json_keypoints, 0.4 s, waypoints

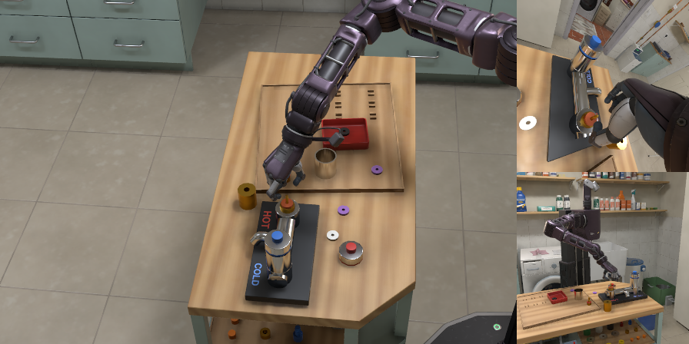R 500 -286 116, -5 1 -100, 93 36 -4, 24, tips 13 14 90, 13 65 92, 5 36 62, -8 34 55, -18 33 48. Base. Camera 885 755 1319, -21 -67 -72, -93 35 -6
{"arm": {"points": [506.2, -287.1, 236.3, 479.7, -293.7, 117.4, 520.4, -277.7, 115.5], "thumb": [13.1, 14.2, 90.5], "index": [13.3, 64.9, 91.6], "middle": [5.4, 36.4, 62.2], "ring": [-8.1, 33.7, 55.3], "little": [-18.4, 33.2, 47.7]}, "base": [0.0, 0.0, 0.000]}

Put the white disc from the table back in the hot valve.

{"arm": {"points": [454.4, -247.4, 236.4, 434.4, -259.6, 116.8, 469.6, -233.9, 116.2], "thumb": [13.2, 14.1, 90.5], "index": [13.3, 64.9, 91.5], "middle": [5.4, 36.1, 62.2], "ring": [-8.2, 33.5, 54.9], "little": [-17.4, 33.2, 49.7]}, "base": [0.0, 0.1, 0.000]}
